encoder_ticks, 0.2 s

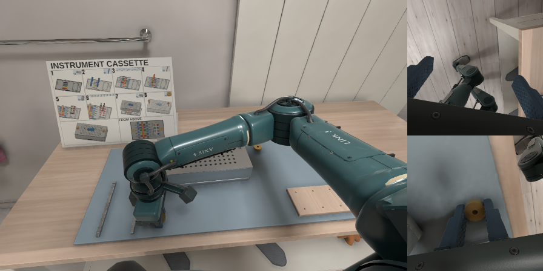R joints 77 18 -94 107 -104 86 -159, 361 -7 843, 0 0 -100, -93 36 0, 25. L joints 113 101 -100 127 -87 102 -101, 287 423 982, 0 1 -100, 79 -62 0, 110. Torso joints 369. Base. Camera 109 -30 1306, 71 -27 -65, -35 -94 0
2926,2252,979,3269,864,3030,241,25,3331,3193,905,3494,1062,3209,897,110,369,0,0,2048

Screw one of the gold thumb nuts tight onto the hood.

2946,2255,1000,3269,891,3048,253,0,3331,3193,905,3494,1062,3209,897,110,369,0,0,2048
